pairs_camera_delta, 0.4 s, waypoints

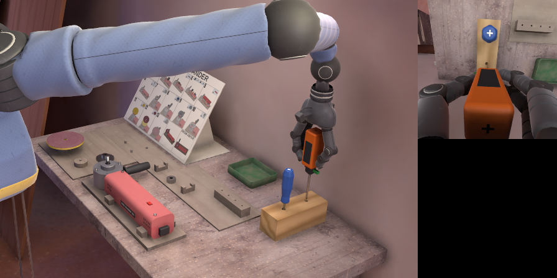R 287 50 1765, -5 89 45, -57 -40 72, 35, tips 0 -29 176, 15 28 177, -15 29 177. Base. Camera 1026, 5 -89 -45

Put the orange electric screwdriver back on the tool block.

position x=-1 y=+26 z=+12 rotation rx=+0.0 ry=+0.1 rz=-0.1 grip=-15 thumb thumb_x=+0 thumb_y=+29 thumb_z=-12 index index_x=+0 index_y=-25 index_z=-9 middle middle_x=+0 middle_y=-25 middle_z=-9 | base forward=+0 left=+0 turn_left=+0.0
